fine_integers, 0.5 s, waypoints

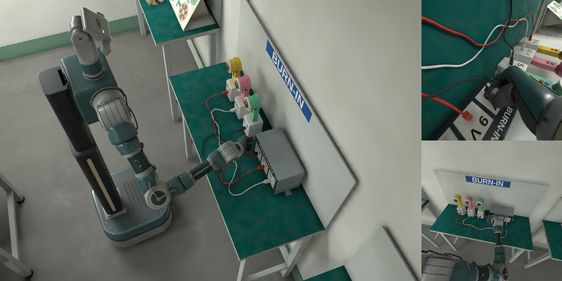R 569 -341 855, 74 -31 -60, 12 93 -33, 0, tips 21 38 124, 16 58 125, 7 45 63, -10 43 56, -22 41 51. Base. Camera 21 -1095 2396, 22 49 -84, 91 -42 0
56893,-34147,85489,-399,22495,-4521,0,2099,3757,12378,1573,5849,12538,672,4497,6285,-995,4334,5561,-2161,4146,5078,0,0,0

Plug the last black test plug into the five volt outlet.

56643,-33783,86385,-394,22505,-4512,390,2136,3394,12325,1551,6198,12481,668,4503,6283,-1009,4363,5535,-2121,4145,5081,-19,4,-4
